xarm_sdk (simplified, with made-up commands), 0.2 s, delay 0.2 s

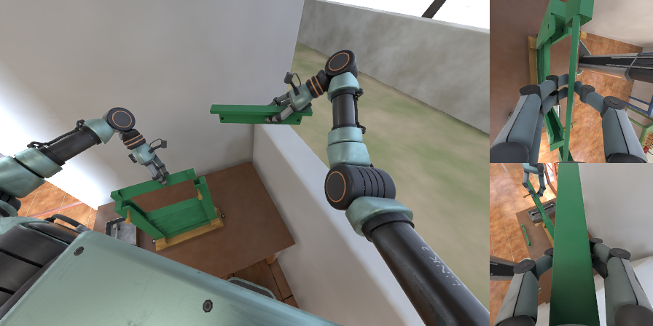R 619 87 649, -15 73 -66, 98 21 1, 14, tips 0 -15 145, 12 16 146, -12 16 146. L 366 410 477, -20 -42 -88, -70 -57 43, 2, tips 0 10 145, 12 -9 146, -12 -9 147. Base. Head 17 50. Camera 129 25 980, 61 19 -77, 29 -96 0
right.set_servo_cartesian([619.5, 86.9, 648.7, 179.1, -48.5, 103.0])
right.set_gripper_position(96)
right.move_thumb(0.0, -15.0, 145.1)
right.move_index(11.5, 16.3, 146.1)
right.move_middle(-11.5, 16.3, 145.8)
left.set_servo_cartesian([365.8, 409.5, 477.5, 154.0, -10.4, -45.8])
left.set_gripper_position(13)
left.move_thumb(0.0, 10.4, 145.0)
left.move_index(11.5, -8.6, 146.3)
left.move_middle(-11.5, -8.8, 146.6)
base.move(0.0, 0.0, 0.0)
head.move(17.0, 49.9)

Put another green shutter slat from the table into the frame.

right.set_servo_cartesian([619.4, 87.4, 649.2, 179.1, -48.6, 103.0])
right.set_gripper_position(0)
right.move_thumb(0.0, 4.8, 135.3)
right.move_index(11.5, -1.0, 138.8)
right.move_middle(-11.5, 1.2, 140.0)
left.set_servo_cartesian([365.8, 410.5, 461.3, 154.6, -10.2, -45.4])
left.set_gripper_position(0)
left.move_thumb(0.0, -10.3, 133.8)
left.move_index(11.5, 7.9, 137.7)
left.move_middle(-11.5, 8.0, 137.8)
base.move(-0.1, 0.1, 0.0)
